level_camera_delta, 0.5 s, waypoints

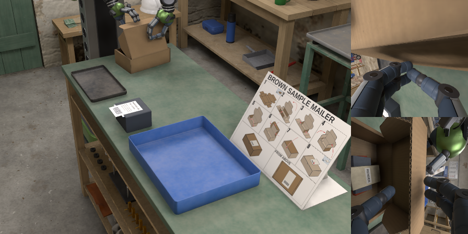R -203 837 2141, 72 38 -58, 30 -92 -24, 46, tips 0 -32 146, 12 31 147, -12 31 147. L -115 873 2076, -59 76 -28, 73 64 23, 0, tips 0 4 144, 12 -4 146, -12 -3 146. Base. Camera 1878, 0 54 84, 100 0 0

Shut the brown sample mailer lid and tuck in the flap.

R502507490499499499499t500501500i500501500m500500500 L499502501500500500500t500501500i500500500m500500500 B500500500
